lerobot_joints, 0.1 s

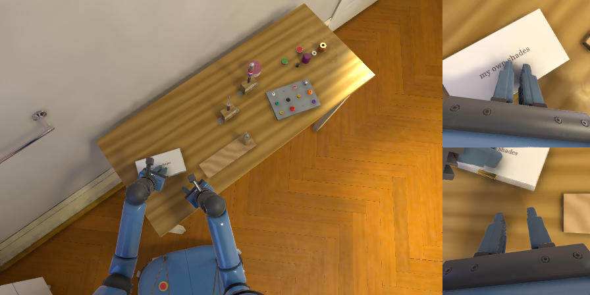R joints -3 -8 123 19 -82 151, 477 -120 844, 51 35 -79, 57 -82 0, 34. L joints -23 11 99 6 -75 170, 567 -20 823, 48 -32 -82, -56 -83 -1, 14. Torso joints 618. Base. Camera 254 -191 2089, 27 -6 -96, -21 -98 1
{"right_j1.pos": -3.3, "right_j2.pos": -8.4, "right_j3.pos": 123.2, "right_j4.pos": 19.1, "right_j5.pos": -81.6, "right_j6.pos": 151.3, "right_grip.pos": 36, "left_j1.pos": -23.3, "left_j2.pos": 10.8, "left_j3.pos": 98.6, "left_j4.pos": 6.1, "left_j5.pos": -74.8, "left_j6.pos": 169.5, "left_grip.pos": 15, "t1.pos": 618.4, "forward.pos": 0.0, "left.pos": 0.0, "turn_left.pos": 0.0}

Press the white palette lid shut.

{"right_j1.pos": -3.3, "right_j2.pos": -8.3, "right_j3.pos": 123.4, "right_j4.pos": 19.1, "right_j5.pos": -81.8, "right_j6.pos": 151.4, "right_grip.pos": 36, "left_j1.pos": -23.4, "left_j2.pos": 10.4, "left_j3.pos": 99.3, "left_j4.pos": 6.0, "left_j5.pos": -74.9, "left_j6.pos": 169.6, "left_grip.pos": 15, "t1.pos": 617.7, "forward.pos": 0.1, "left.pos": 0.0, "turn_left.pos": 0.0}
